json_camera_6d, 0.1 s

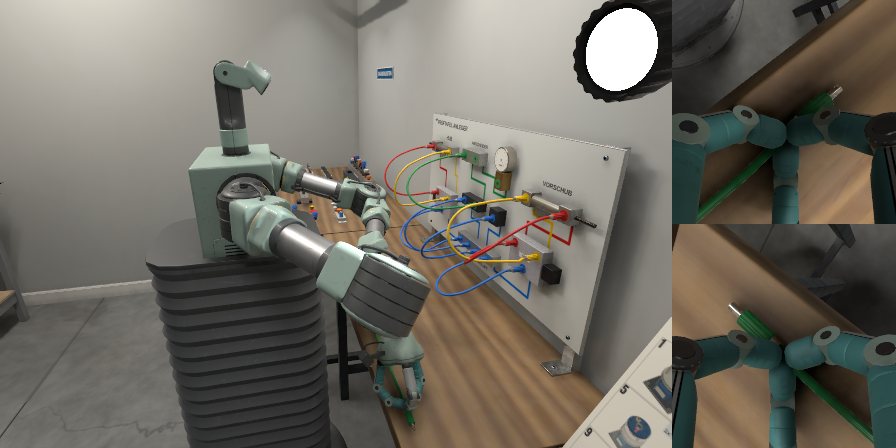R 138 358 752, 12 99 -12, -15 14 98, 3, tips 0 -11 133, 10 4 131, -6 3 131. L 75 233 1090, -4 66 75, -15 -75 65, 3, tips 0 10 133, 7 -3 131, -9 -4 132. Base. Camera 610, -4 -93 -35
{"right": {"position": [0.138, 0.358, 0.752], "rotation": [-0.982, 0.103, -0.160, -0.145, 0.136, 0.980], "gripper": 0.003, "thumb": [0.000, -0.011, 0.133], "index": [0.010, 0.004, 0.131], "middle": [-0.006, 0.003, 0.131]}, "left": {"position": [0.075, 0.233, 1.090], "rotation": [-0.988, 0.083, -0.128, -0.147, -0.746, 0.650], "gripper": 0.003, "thumb": [0.000, 0.010, 0.133], "index": [0.007, -0.003, 0.131], "middle": [-0.009, -0.004, 0.132]}, "base": [0.000, 0.000, 0.000]}

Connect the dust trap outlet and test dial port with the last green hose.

{"right": {"position": [0.138, 0.351, 0.750], "rotation": [-0.982, 0.103, -0.159, -0.145, 0.134, 0.980], "gripper": 0.016, "thumb": [0.000, 0.009, 0.115], "index": [-0.016, -0.009, 0.105], "middle": [0.019, -0.011, 0.104]}, "left": {"position": [0.075, 0.226, 1.086], "rotation": [-0.988, 0.080, -0.130, -0.146, -0.746, 0.650], "gripper": 0.016, "thumb": [0.000, -0.009, 0.115], "index": [-0.017, 0.010, 0.104], "middle": [0.017, 0.010, 0.105]}, "base": [0.000, 0.000, 0.000]}
